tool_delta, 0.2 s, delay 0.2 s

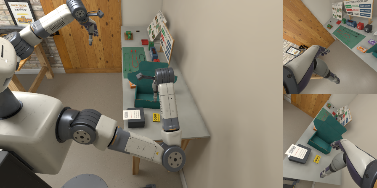R 108 589 608, 0 100 0, 7 0 100, 96, tips 15 -12 123, 21 106 124, 4 106 125, -13 107 122, -28 104 102. L -258 432 879, 0 100 0, -7 0 -100, 96, tips 15 12 123, 21 -106 124, 4 -106 125, -13 -107 122, -28 -104 102. Base. Camera 915, 4 71 71, 100 -5 0

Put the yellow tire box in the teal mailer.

R498499500500500500500 L501501499500500500500 B512433373
